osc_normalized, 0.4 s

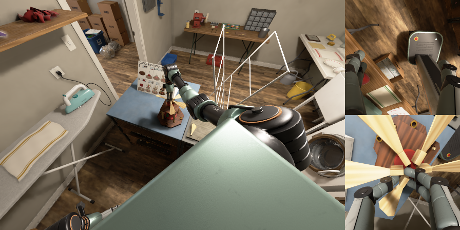R 605 -390 1037, -1 9 -100, -87 50 5, 9, tips 0 -14 145, 12 11 146, -12 14 147. L 226 256 1011, 0 4 -100, -3 -100 -4, 126, tips 0 75 145, 12 -74 147, -12 -74 147. Base. Camera 110 -45 1684, 45 -35 -82, -61 -79 0

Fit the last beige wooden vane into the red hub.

[-0.026, -0.006, 0.235, 0.019, 0.004, -0.041, 0.84, 0.000, 0.000, 0.000, 0.000, 0.013, -0.001, 0.000, 0.000, 0.000, 0.000, 0.000, 0.000, 0.000, 0.000, 0.000, -1.00, 0.000, 0.000, 0.000, 0.000, 0.000, 0.000, 0.000, 0.000, 0.000, 0.000, 0.000, 0.000]
